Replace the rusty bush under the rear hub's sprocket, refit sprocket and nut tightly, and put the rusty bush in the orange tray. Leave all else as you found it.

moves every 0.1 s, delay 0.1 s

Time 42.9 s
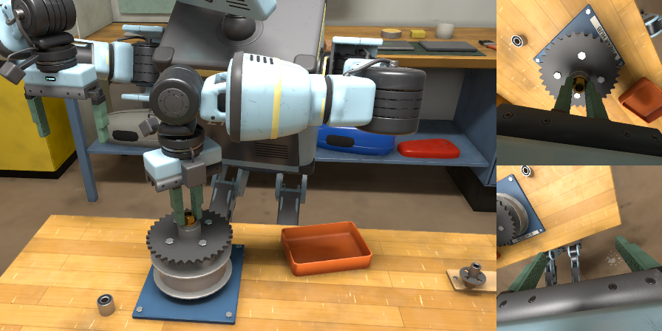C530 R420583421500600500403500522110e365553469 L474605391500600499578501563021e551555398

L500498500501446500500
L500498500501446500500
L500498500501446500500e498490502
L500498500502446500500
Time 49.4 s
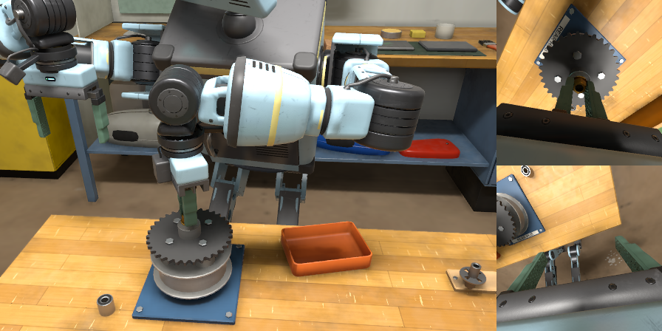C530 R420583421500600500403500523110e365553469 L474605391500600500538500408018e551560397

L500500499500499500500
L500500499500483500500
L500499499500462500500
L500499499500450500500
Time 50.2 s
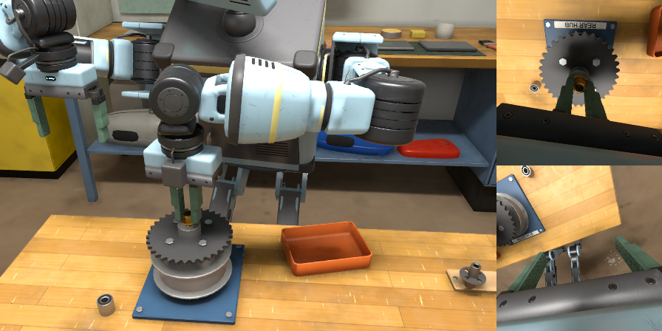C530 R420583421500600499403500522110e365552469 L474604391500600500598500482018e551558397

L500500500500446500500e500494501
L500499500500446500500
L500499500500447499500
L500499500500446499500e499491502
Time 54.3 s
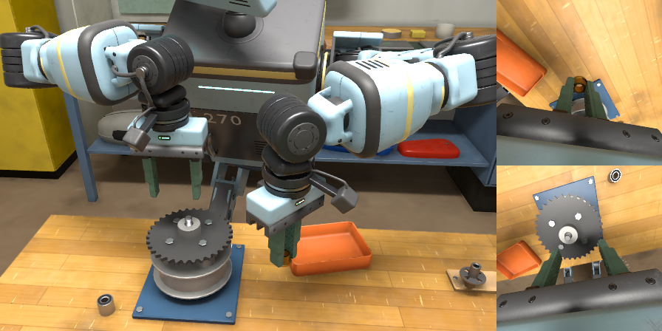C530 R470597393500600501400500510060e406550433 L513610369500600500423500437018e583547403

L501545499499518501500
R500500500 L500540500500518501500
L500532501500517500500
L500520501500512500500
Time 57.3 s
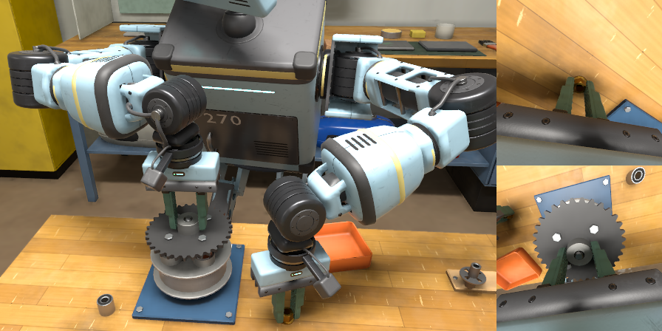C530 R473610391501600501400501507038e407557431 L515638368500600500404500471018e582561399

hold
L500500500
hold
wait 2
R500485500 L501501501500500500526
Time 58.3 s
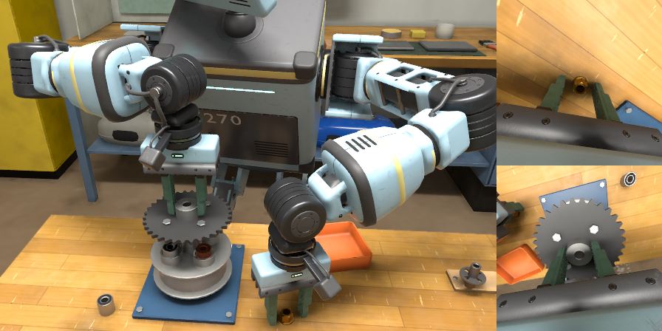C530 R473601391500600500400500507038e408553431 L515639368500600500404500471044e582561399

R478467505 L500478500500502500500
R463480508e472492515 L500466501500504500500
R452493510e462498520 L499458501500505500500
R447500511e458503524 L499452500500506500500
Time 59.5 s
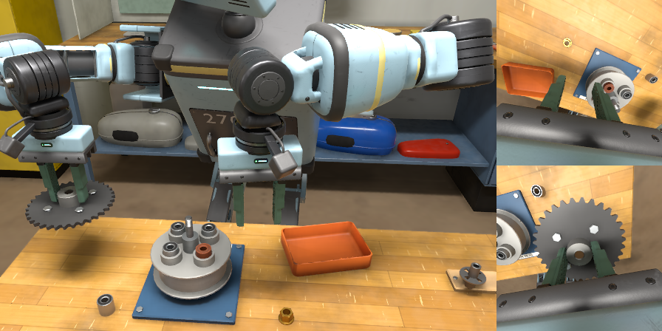C530 R420606402500600500400500507038e371558458 L501594377500600500400500492044e576541403

R494545501 L460500526500505500500
R499537501 L460501526500505501500
R501525500 L462501524500506501500e467496501
R501511500 L470501520500506500500e472496502
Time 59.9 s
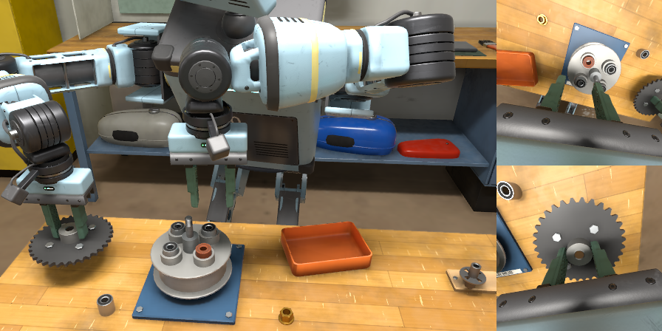C530 R417625402500600501400500507038e367568461 L482595389500600499400500501044e561539402

L479501514500505500500
L489501508500503501500
R501496501
hold
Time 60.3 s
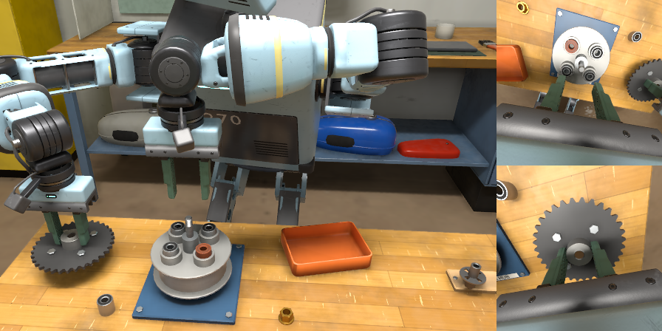C530 R417627402500600501400500507038e367569461 L474595394500600499400500507044e552538403

hold
R500504500 L507503488500495500494
R500510500 L513509476500490500500
R501510500 L514523474501489500500
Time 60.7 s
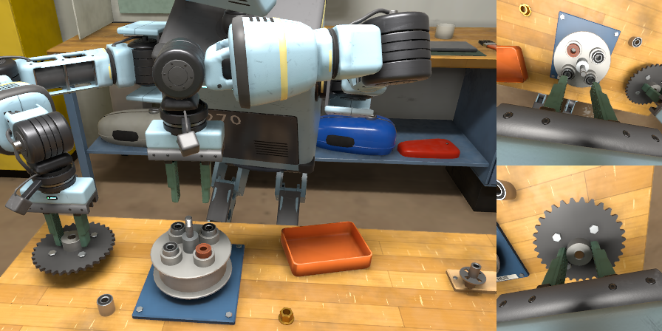C530 R417629402500600501400500507038e367570461 L476596390500600499400500502038e553538403

R501505499 L511534479501489500500
R501503500 L507535489500489500500
R500502501 L503531498499490500500
R500500501 L500523501499494500500
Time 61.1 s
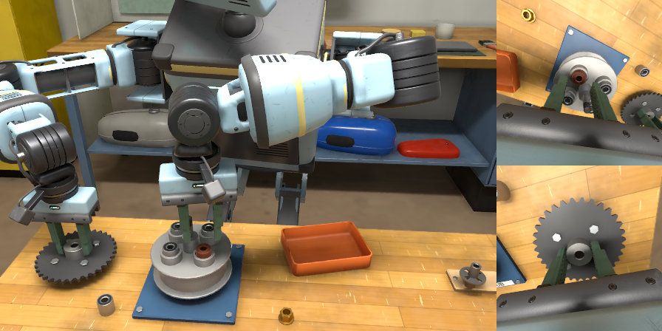C530 R417633402500600501400500507038e368572461 L480610383500600500401500485038e556545400

L500517501500498500500
L500509500
hold
hold
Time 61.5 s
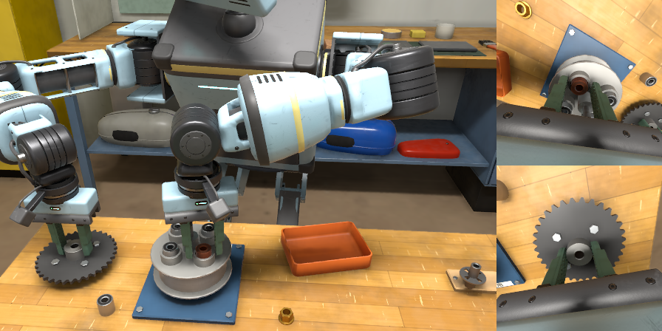C530 R417633402500600501400500507038e368572460 L480616383500600500402500482038e555549399

L500499501500500500462
hold
hold
hold
L500499500
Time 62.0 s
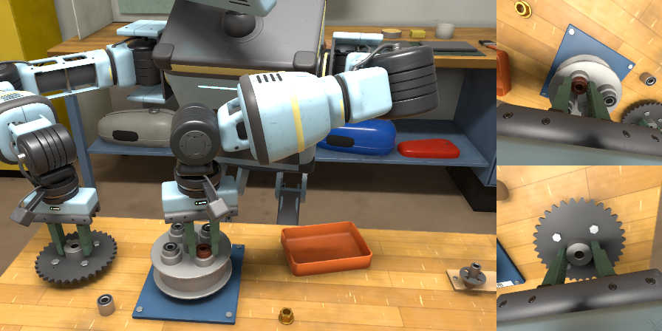C530 R417633402500600501400500507038e368572460 L480616383500600500402500482025e555549399

L500495500
L500491500
L500490500
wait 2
R500499501
R500501501
R501503501
R500496501500500500500 L500499501
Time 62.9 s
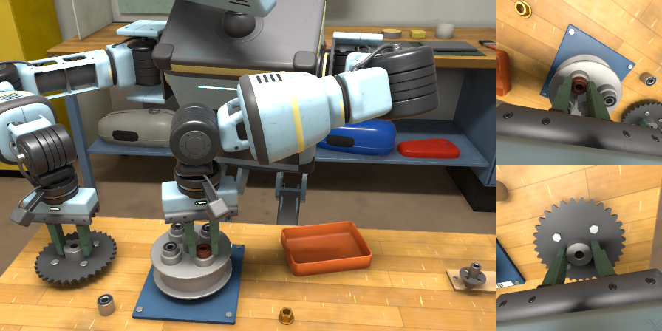C530 R417633402500600501400500507038e368572460 L480616383500600500402500482024e555549399

hold
hold
hold
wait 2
R501496500499500500500 L500499501500477500500
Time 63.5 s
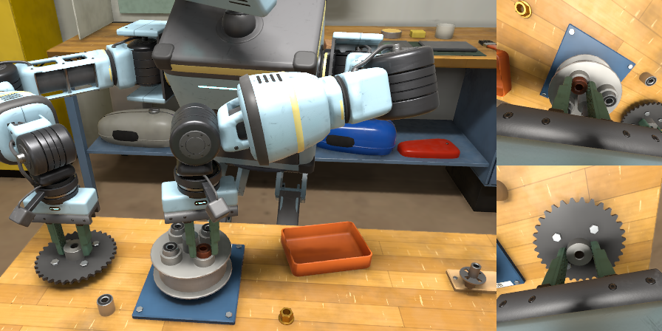C530 R417633402500600501400500507038e368572460 L480616383500600500402500482024e555549399

L500498501500453500500
L501497501500444499500
L500496501500451499500
L500496501500490500500
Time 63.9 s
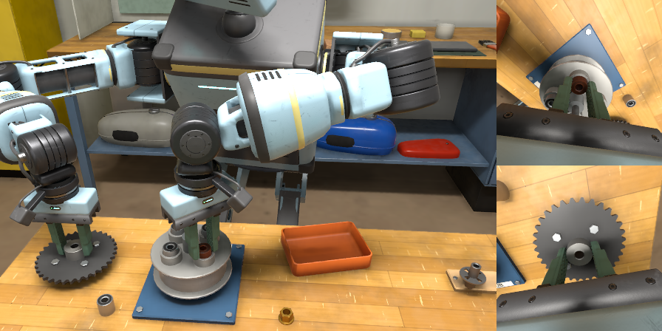C530 R417633402500600500400500507038e368572461 L480616383500600500432500427024e554546400

L500495501500532501500e502500500
L500495500500552501500
L500494500500549501500
L501494501500509500500
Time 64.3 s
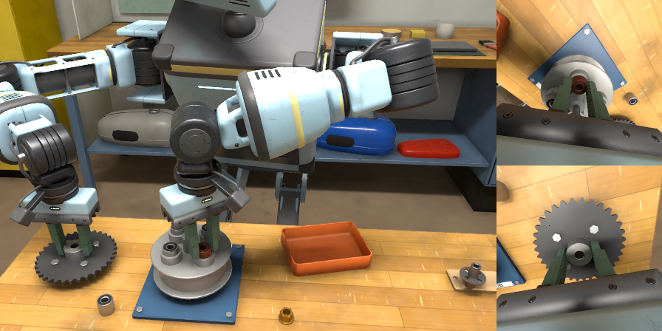C530 R417633402500600500400500507038e368572461 L480615383500600500411500454024e555547399

L500494501500469500500
L500494501500449499500
L500493501500452499500
L500493501500490500500
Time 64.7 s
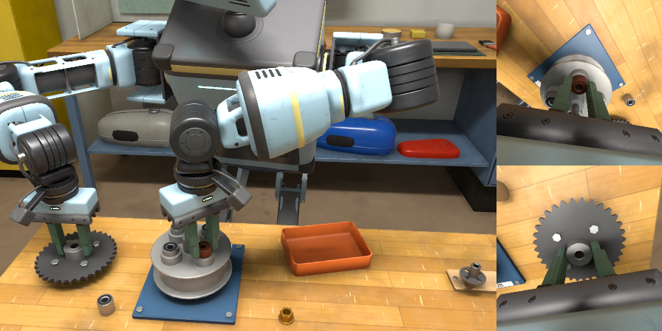C530 R417633402500600500400500507038e368572461 L480615383500600500425500434024e555546400

L500493500500531501500e502500500
L500493500499551501500
L500492501499553501500
L500491501500534501500
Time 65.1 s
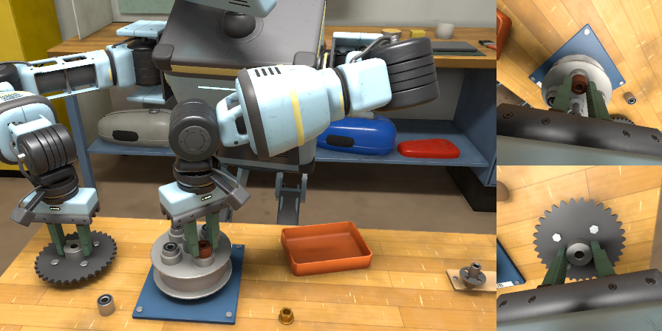C530 R417633402500600500400500507038e368572461 L480614383500600500412500453024e555546399

L501490501500513500500
hold
hold
R501497502 L500490501500477500500
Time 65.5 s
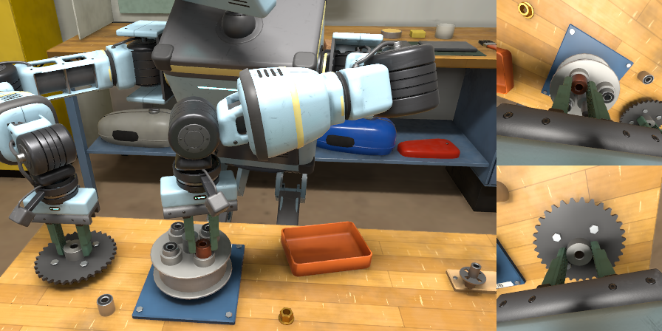C530 R417633402500600501400500507038e368572461 L480614383500600500402500481024e556548399

R501498502 L500489501500454500500
R500499501 L500491501500446499500
R500500500 L501497502500453499500e497486505
R500501500 L501501501500491499500
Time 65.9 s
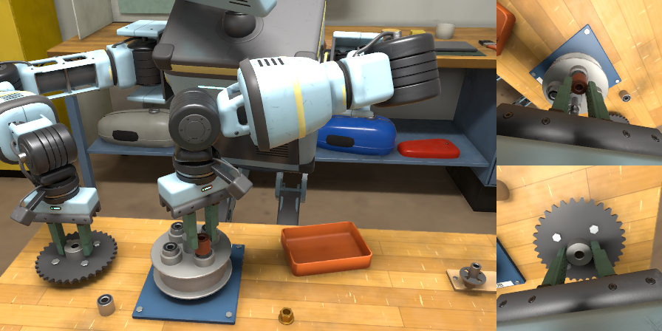C530 R417633402500600500400500507038e368572460 L480610383500600500432500427024e555543401

R500502500 L501500500500532500500
L501499500500552500500
L501498500500551500500
L500497500500531500500
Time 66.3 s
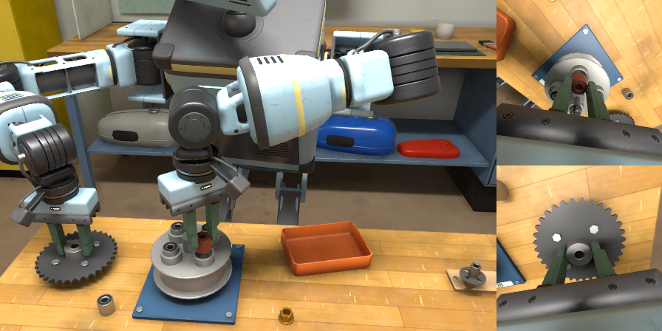C530 R417633402500600501400500507038e368572460 L480610383500600500411500455024e555545400

L500496500500511500500
L500497500
hold
hold
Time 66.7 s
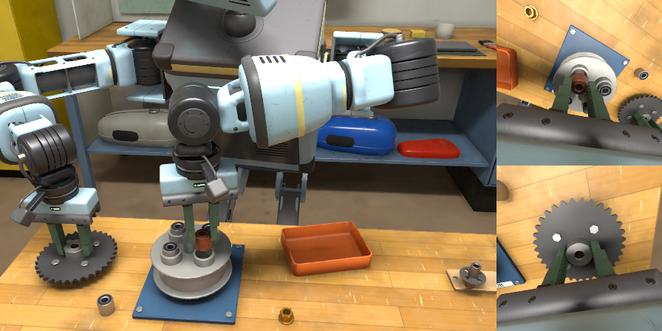C530 R417633402500600501400500507038e368572460 L480608383500600500402500482024e556546400

R500497500500500500500
hold
hold
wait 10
R500500500500500500516 L500490500
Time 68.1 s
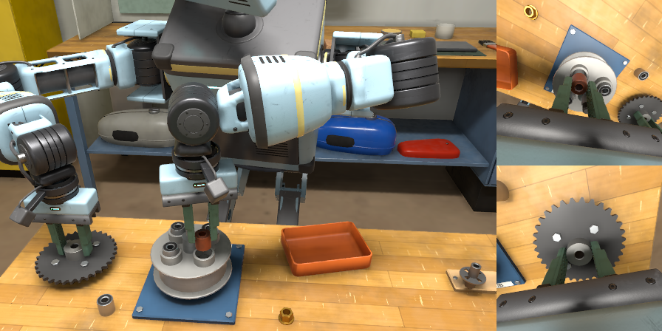C530 R417633402500600501400500507038e368572460 L480608383500600500402500482024e556546400

R500498500 L500479500
R500489501500499500500 L501467500
R502481499500497500500 L504461501
R511478488499495499500 L519467509
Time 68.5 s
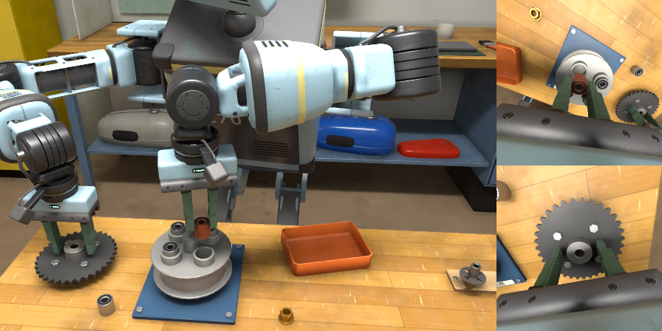C530 R417630402500600501400500506054e368571460 L481598383500600500402500482024e557540402

R520481474499493500500 L536480516
R527490465500492500500 L545492520
R531498460500493500500e533497465 L548499521501499500500
R530504460500493500500e538499464 L548501522
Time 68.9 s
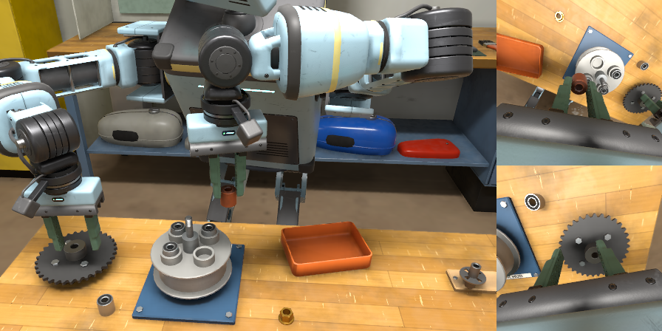C530 R425624392500600500400500497054e375569451 L494590389500600499402500482024e570537404

R528507462499492500500e537502469 L548502522
R522512470499492500500 L548502523
R514513480499493500500 L547503522e546517514
R507509490 L545510521e545520516
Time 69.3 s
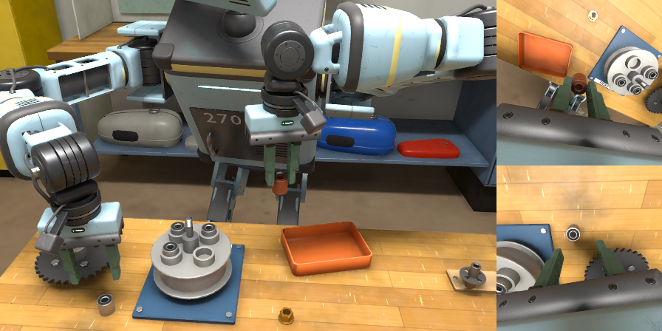C530 R437627376500600500401500485054e391570438 L515591399500600500402500481024e592538409

L541520519
L532532516
L522542511
L512548506
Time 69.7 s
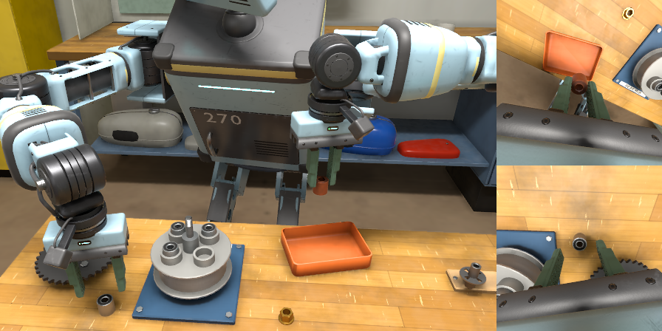C530 R439629373501600500402500482054e393571436 L532600407500600500402500481024e610548416

L504547503
L501539501500499500500e502513497
L500527501e499509497
L500514500e499506498
